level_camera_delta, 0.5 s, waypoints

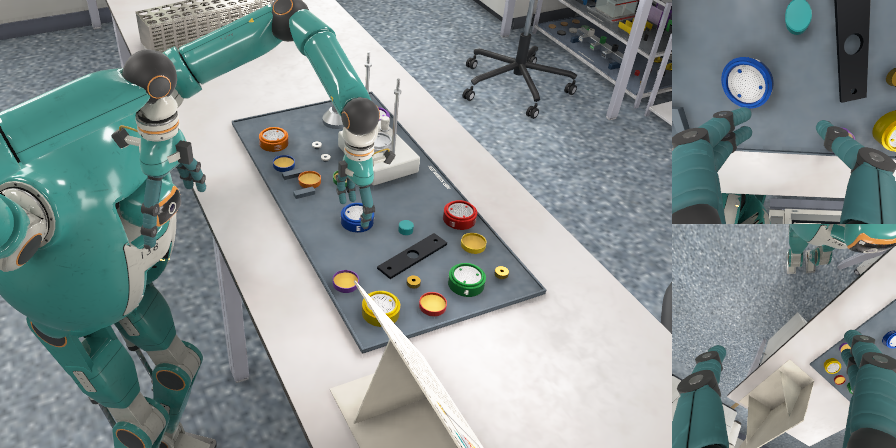R -247 741 895, 0 100 0, 32 0 95, 126, tips 0 -75 146, 12 74 147, -12 74 147. L 55 1008 1223, -1 100 1, 39 1 -92, 72, tips 0 45 145, 12 -44 146, -12 -44 146. Base. Camera 1108, 1 65 76, 100 -1 0

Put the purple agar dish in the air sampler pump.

R500500500 L475544370498518500501t500500500i500500499m500499500 B500500500
